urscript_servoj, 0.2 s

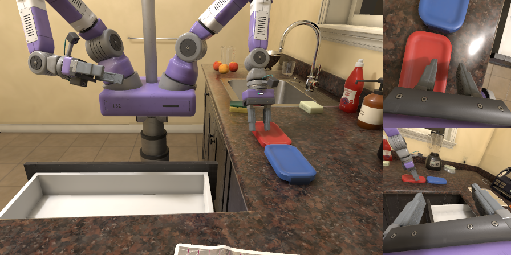R joints 19 23 -1 136 83 69 -9, 386 -67 1135, 33 94 -7, 87 -28 41, 94. L joints 72 17 31 136 42 -7 93, 344 393 956, 45 4 -89, 9 -100 0, 40. Torso joints 290. Camera 1123 138 1304, -91 3 -41, 3 100 2
servoj([0.3339, 0.4026, -0.0183, 2.3687, 1.4406, 1.2004, -0.1530]) # right
rq_move(0) # right
servoj([1.2559, 0.3038, 0.5477, 2.3707, 0.7246, -0.1249, 1.6185]) # left
rq_move(146) # left
set_torso([0.290])

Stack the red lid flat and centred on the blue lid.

servoj([1.2745, 0.3257, 0.5660, 2.3697, 0.7092, -0.1431, 1.6236]) # left
